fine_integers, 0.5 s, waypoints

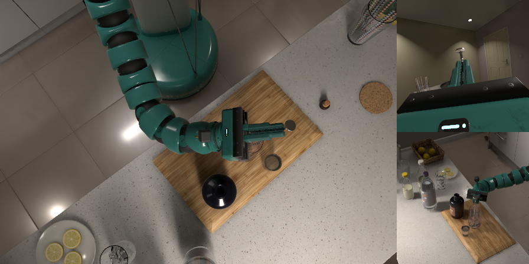R 742 192 278, 16 88 45, 98 -21 7, 4. Camera 847 3 948, -19 4 -98, 19 98 0
74202,19225,27813,-9308,-8410,-16131,433

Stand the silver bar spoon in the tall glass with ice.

74189,19091,27135,-9305,-8420,-16135,1937
